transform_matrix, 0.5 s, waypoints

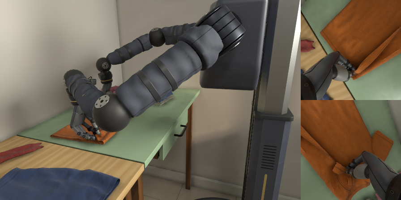R 554 -95 830, -62 -25 -74, 69 28 -67, 0, tips 17 42 125, 22 54 127, 8 52 126, -12 47 122, -27 49 109. L 493 193 828, -67 -1 -74, -74 0 67, 0, tips 13 -40 124, 22 -50 125, 2 -50 125, -13 -47 122, -28 -49 109. Base. Camera 35 823 1201, 33 -89 -31, -94 -34 -4
right matrix: -0.379 0.689 -0.618 0.554 0.926 0.281 -0.254 -0.095 -0.002 -0.668 -0.744 0.830; gripper: 0.000; thumb: 0.017 0.042 0.125; index: 0.022 0.054 0.127; middle: 0.008 0.052 0.126; ring: -0.012 0.047 0.122; little: -0.027 0.049 0.109
left matrix: 0.008 -0.742 -0.671 0.493 -1.000 -0.003 -0.009 0.193 0.004 0.671 -0.742 0.828; gripper: 0.000; thumb: 0.013 -0.040 0.124; index: 0.022 -0.050 0.125; middle: 0.002 -0.050 0.125; ring: -0.013 -0.047 0.122; little: -0.028 -0.049 0.109
base: 0.000 0.000 0.000

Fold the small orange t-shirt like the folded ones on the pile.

right matrix: -0.378 0.691 -0.617 0.545 0.926 0.280 -0.254 -0.096 -0.003 -0.667 -0.745 0.829; thumb: 0.022 0.086 0.099; index: 0.019 0.027 0.113; middle: 0.005 0.038 0.119
left matrix: 0.008 -0.742 -0.670 0.488 -1.000 -0.003 -0.009 0.192 0.004 0.670 -0.742 0.827; thumb: 0.021 -0.080 0.099; index: 0.018 -0.025 0.112; middle: 0.005 -0.038 0.118; ring: -0.012 -0.048 0.122
